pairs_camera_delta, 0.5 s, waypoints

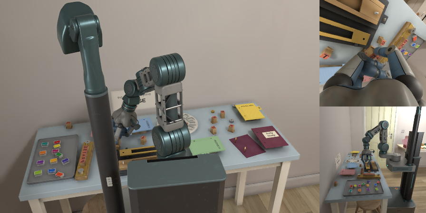R -186 141 1377, -33 83 44, -92 -38 3, 0, tips 0 22 129, 17 0 159, 0 -17 95, -20 0 159. Base. Camera 920, -4 -86 -52

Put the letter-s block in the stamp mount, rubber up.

position x=+137 y=+24 z=-50 rotation rx=-1.2 ry=-15.0 rz=-9.6 grip=+1 thumb thumb_x=+0 thumb_y=+4 thumb_z=-4 index index_x=-4 index_y=+0 index_z=-2 middle middle_x=+0 middle_y=-3 middle_z=+0 ring ring_x=+4 ring_y=+0 ring_z=-2 | base forward=+0 left=+0 turn_left=+0.0
